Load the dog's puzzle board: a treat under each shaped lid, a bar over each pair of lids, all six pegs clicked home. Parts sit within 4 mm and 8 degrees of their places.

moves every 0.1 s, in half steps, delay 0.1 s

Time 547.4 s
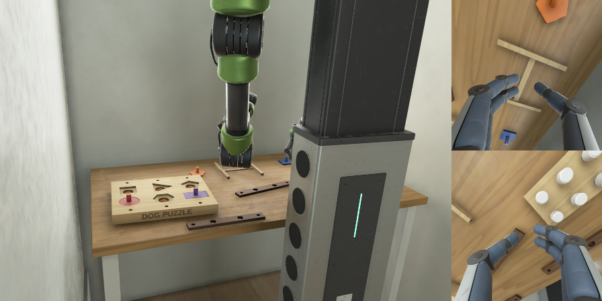C518 R583618586499600500595501468023t500479646i512519646m488519647e621592502 L516616612499600499444500583023t500521645i512480647m488480647e516586515

R641502515500530497500 L621504575502542499500
R639504509500530497500 L623504571502544499500
R641504505500530497500 L623504568502546499500
R640506500500532497500 L625506564502546499500
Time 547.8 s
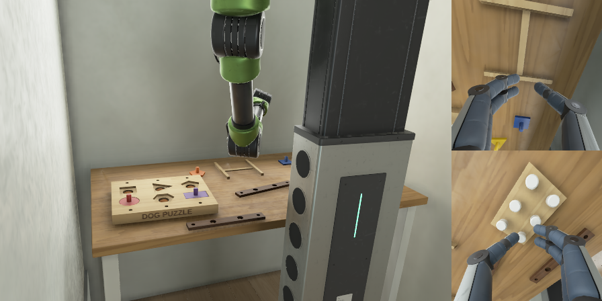C518 R606618588499600501588501452023t500479646i512519646m488519647e617592498 L536617625499600500465500594023t500521645i512480647m488480647e522581525

R642506496500532497500 L627506560502546499500
R640508490499532498500 L628508554502546499500
R640510487499534498500 L628510551500546497500
R638514481499534498500 L626514545500546497500
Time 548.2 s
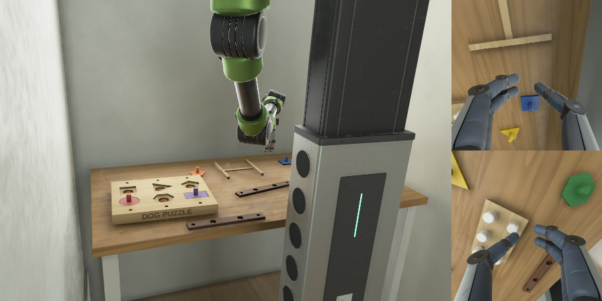C518 R629619587499600501578501437023t500479646i512519646m488519647e612592500 L557619635499600499490500600023t500521645i512480647m488480647e530573535

R634518479499534498500 L617516540502542499500
R624528475499532498500 L593520528503534498500
R605536476500528497500 L565522516503524498500
R571544482500520497500 L533522508
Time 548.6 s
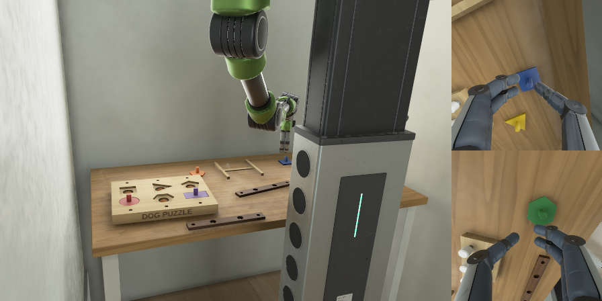C518 R650623584499600500565501424023t500479646i512519646m488519647e611592505 L575622641499600500513501599023t500521645i512480647m488480647e539563544

R537544490 L514518502
R514538495 L503514500
R503528498
R502518499
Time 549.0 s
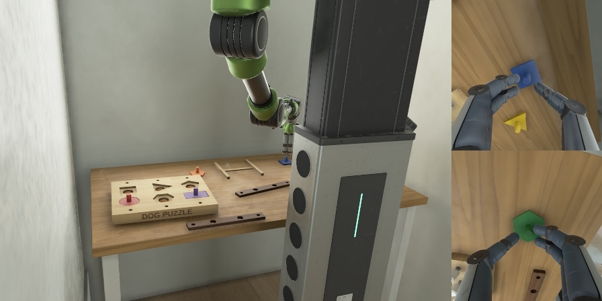C518 R657630583499600500560501420023t500479646i512519646m488519647e610592506 L579625642500600500516500599023t500521645i512480647m488480647e541560546

hold
R500504497 L498500497
hold
hold
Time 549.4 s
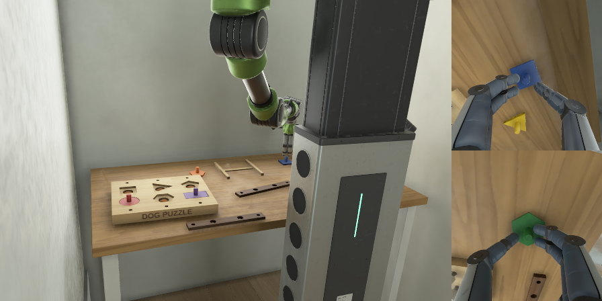C518 R657632583500600500560500420023t500479646i512519646m488519647e610592506 L579625642500600500516500599023t500521645i512480647m488480647e541560546

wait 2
L500504497
L502512499498500501500
L502522499
L500528500
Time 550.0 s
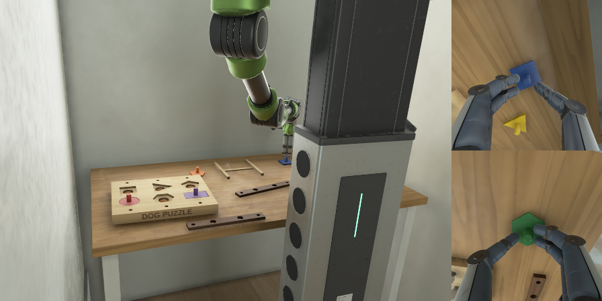C518 R657632583500600500560500420023t500479646i512519646m488519647e610592506 L579627642500600500516500599023t500521645i512480647m488480647e541559547

L499524498
L499520498
L498512497
L498508497
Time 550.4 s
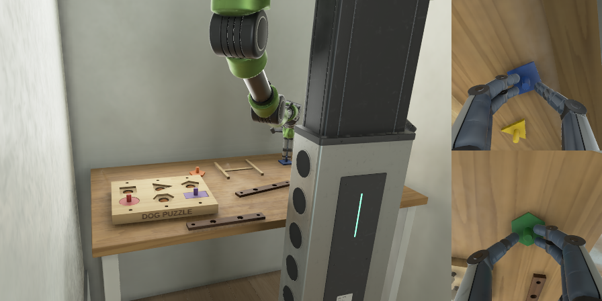C518 R657632583500600500560500420023t500479646i512519646m488519647e610592506 L579631642500600499516501599023t500521645i512480647m488480647e542558548

hold
hold
hold
Lt500499500i500501500m500501500
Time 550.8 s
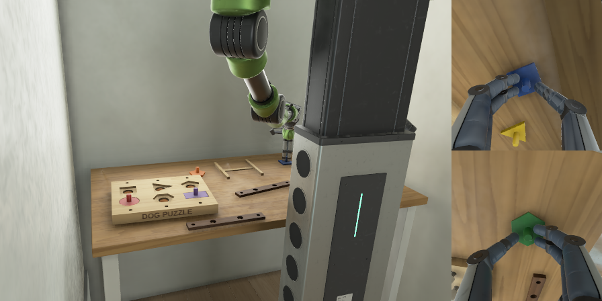C518 R657632583500600500560500420023t500479646i512519646m488519647e610592506 L579632642500600500516500599023t500521645i512480647m488480647e542558548

Lt500495500i500505500m500505500
L500500497
Lt500495500i500505500m500505500
Lt500495500i500506500m500505500
Lt500495500i500505500m500505500
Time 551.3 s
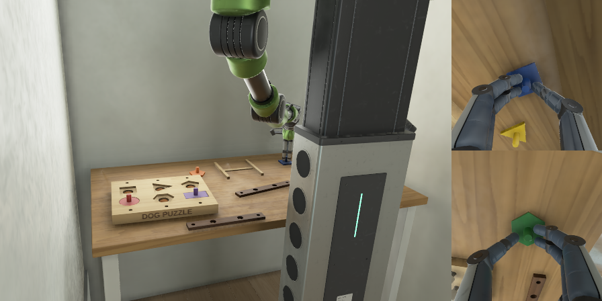C518 R657632583500600500560500420023t500479646i512519646m488519647e610592506 L579632642500600500516501599013t500516645i512485647m488485647e542557548

Lt500495500i500506500m500505500
Lt500499500i500501500m500506500
Lt500498499i500503499m500502499
L498492497t500494498i500505498m500504498
L498486497t500494497
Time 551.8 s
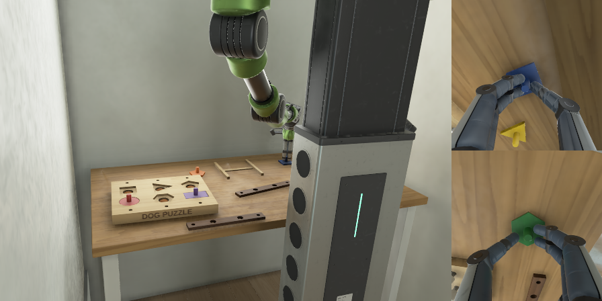C518 R657632583500600500560500420023t500479646i512519646m488519647e610592506 L579632642500600500516500599007t500513646i512488647m488489647e542557548

L492474493t500495498i500504498m500503498
L485466486500496500500
L465458474502490499500
L440452457502484499500
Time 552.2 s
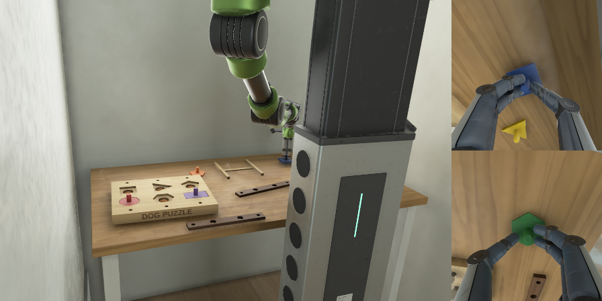C518 R657632583500600500560500420023t500479646i512519646m488519647e610592506 L578629642499600500516500599006t500512645i512489647m488489646e541560546

L414456439503476498500
L398460427503472498500t500495498i500505498m500504499
L389468418502468496500t500494498
L385474416500468497500
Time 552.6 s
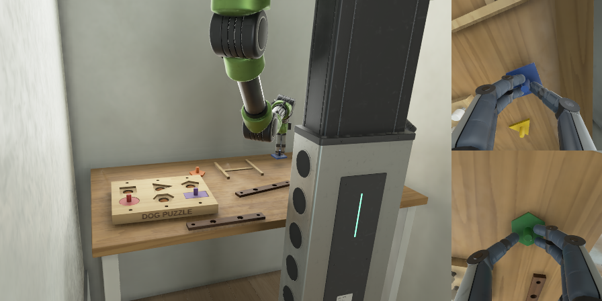C518 R657632583500600500560500420023t500479646i512519646m488519647e610592506 L564622633501600502502498600006t500512645i512489647m488489646e531576531

L384478415500466497500
L382482416500466497500m500505498
R499498498 L381484414500466497500
L381488414500466497500
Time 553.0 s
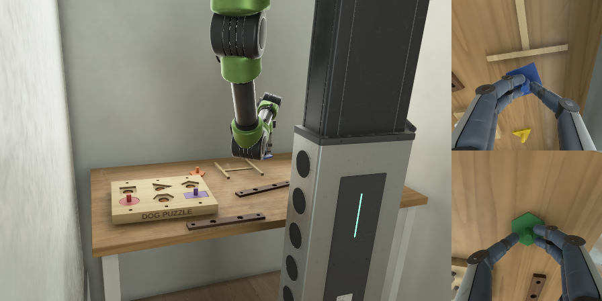C518 R657632583500600500560500420023t500479646i512519646m488519647e610592506 L548618621503600503486497599006t500512645i512489647m488489647e524583521

L381490414500466497500
L381492414500466497500
L379492415500466497500
L382494416500466497500
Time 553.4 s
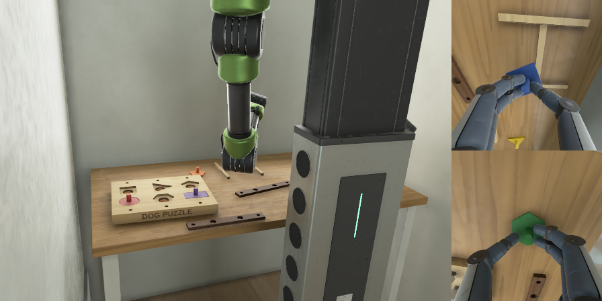C518 R657632583500600500560500420023t500479646i512519646m488519647e610592506 L529617608504600505468497595005t500512645i512489647m488489646e517589508

L382494416500466497500
L382496416500466497500
L382496416502466496500
L382496416502466496500
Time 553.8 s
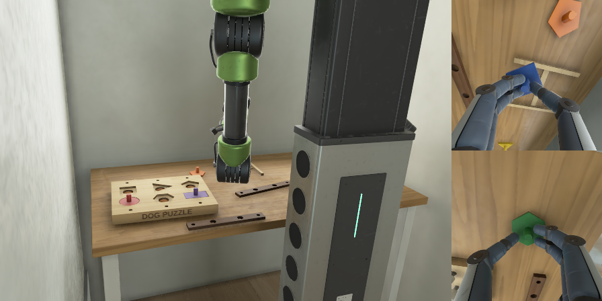C518 R657632583500600500560500420023t500479646i512519646m488519647e610592506 L510616594506600506450497587005t500512645i512489647m488489646e512592495

L384496415500466497500
L384498415499466496500
L384498415499468496500
L382500416499468496500
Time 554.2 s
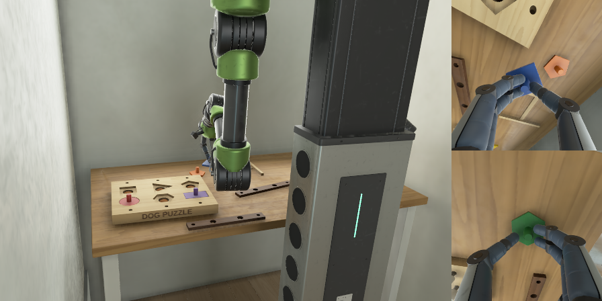C518 R657632583500600500560500420023t500479646i512519646m488519647e610592506 L491615581507599509435498576005t500512645i512489647m488489646e511593484

L382498416499466496500
L382500416499466496500
L384500415499466496500
L384500415499466496500
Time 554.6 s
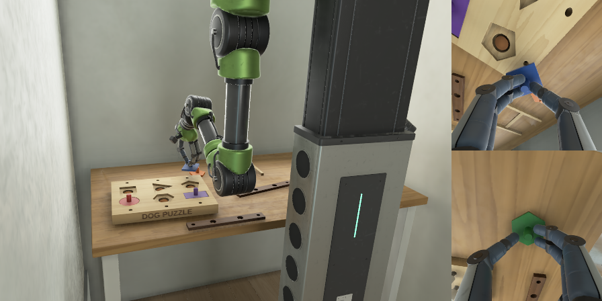C518 R657632583500600500560500420023t500479646i512519646m488519647e610592506 L471615568509599510422501562005t500512645i512489647m488489646e513593478

L384500415499466496500
L382500416499466496500
L383502417499468496500
L383504417499468496500
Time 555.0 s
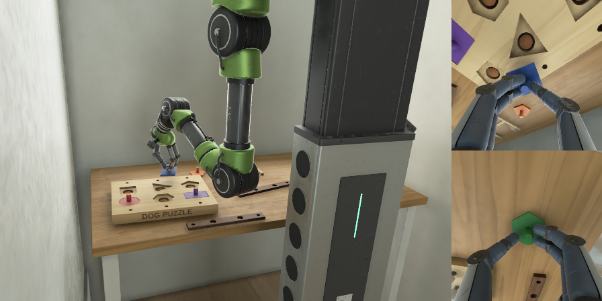C518 R657632583500600500560500420023t500479646i512519646m488519647e610592506 L453615554510599512411504546005t500512645i512489647m488489646e514593479

L383506417499468496500
L387508419499468496500
L403512430499472496500
L428514447498478497500
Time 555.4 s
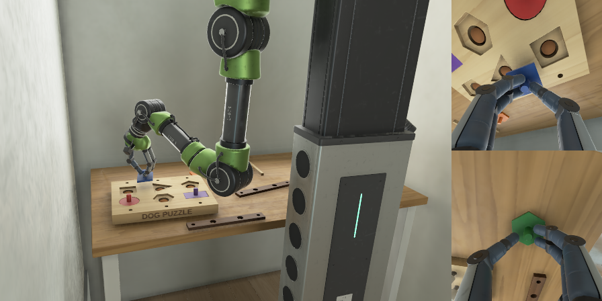C518 R657632583500600500560500420023t500479646i512519646m488519647e610592506 L431616540512598514404507527005t500512645i512489647m488489646e508593483

L454516465
L476516481
L491514492
L498512497
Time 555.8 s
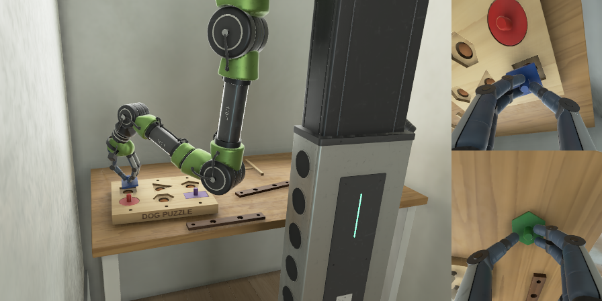C518 R657632583500600500560500420023t500479646i512519646m488519647e610592506 L424619534512598514402509520005t500512645i512489647m488489646e505593484

hold
hold
L502500499
hold
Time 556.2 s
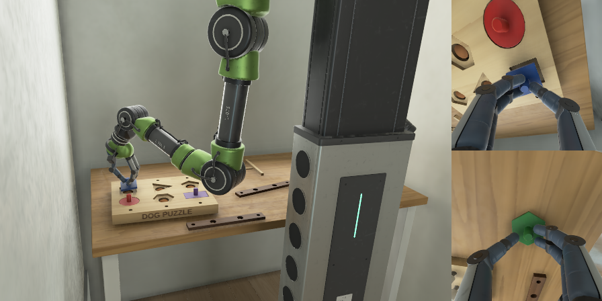C518 R657632583500600500560500420023t500479646i512519646m488519647e610592506 L423621534512598514402509520005t500512645i512489647m488489646e506593484

hold
L500500497
L499506496501498502500
L497512492501496502500
L496512491500496503500
L496508491495498504500
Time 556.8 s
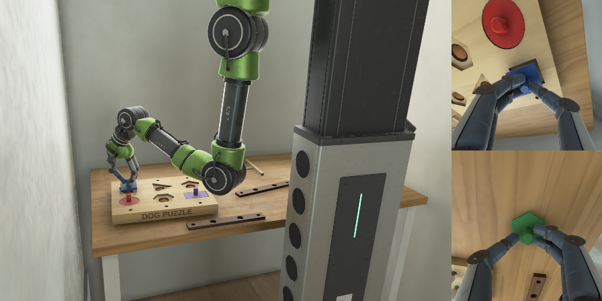C518 R657632583500600500560500420023t500479646i512519646m488519647e610592506 L423622534511598514402508519005t500512645i512489647m488489646e507593483

L499510496488500507500
L502512503482500509500
L506514508478500511500
L506514508478500511500t500496498m500504498
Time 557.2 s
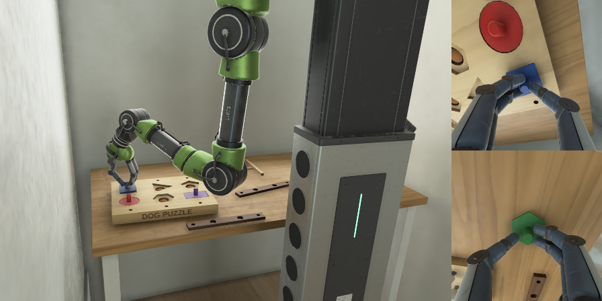C518 R657632583500600500560500420023t500479646i512519646m488519647e610592506 L423623533508599509402506518005t500512645i512489647m488489646e507593483

hold
L502504503
Lt500495498m500504499
hold
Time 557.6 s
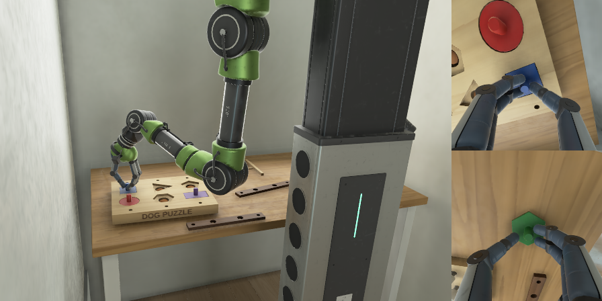C518 R657632583500600500560500420023t500479646i512519646m488519647e610592506 L423625534503600500402503518006t500512645i512489646m488489646e507593484

hold
Rt500506500i500496500m500495500 Lt500496499i500503499m500503499
R502502499 L500498497t500499500i500501500m500501500
R504504499i500496500m500495500 L500494497t500501500i500499500m500499500
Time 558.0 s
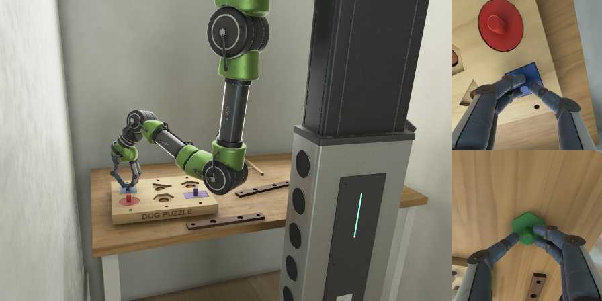C518 R657632583500600500560500420022t500480646i512519646m488519647e610592506 L423625534503600500402503518006t500512645i512489646m488489646e507593484

Rt500506500i500496500m500495500 L500488497t500502500i500498500m500497500
Rt500506500i500496500m500495500 L500480497t500504500i500496500m500496500
Rt500506500i500496500m500495500 L502468496498498501500t500505500i500495500m500495500
Rt500501500i500501500m500495500 L503456488498496501500i500495500m500495500
